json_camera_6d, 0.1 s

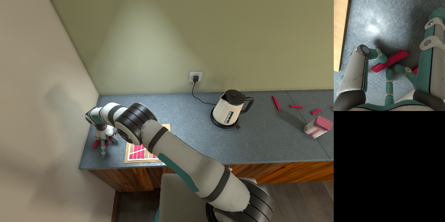R -352 171 979, 0 59 81, -92 -31 22, 27, tips 0 -22 133, 110 -35 132, 12 18 133, -12 17 133, -112 -37 129. Base. Camera 904, 0 -59 -81
{"arm": {"position": [-0.352, 0.171, 0.979], "rotation": [-0.385, 0.746, -0.544, -0.923, -0.314, 0.223], "gripper": 0.027, "thumb": [0.000, -0.022, 0.133], "index": [0.110, -0.035, 0.132], "middle": [0.012, 0.018, 0.133], "ring": [-0.012, 0.017, 0.133], "little": [-0.112, -0.037, 0.129]}, "base": [0.000, 0.000, 0.000]}

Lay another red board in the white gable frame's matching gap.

{"arm": {"position": [-0.352, 0.173, 0.981], "rotation": [-0.385, 0.746, -0.544, -0.923, -0.315, 0.222], "gripper": 0.024, "thumb": [0.000, -0.020, 0.133], "index": [0.113, -0.037, 0.129], "middle": [0.011, 0.016, 0.133], "ring": [-0.011, 0.015, 0.133], "little": [-0.112, -0.037, 0.130]}, "base": [0.000, 0.000, 0.000]}
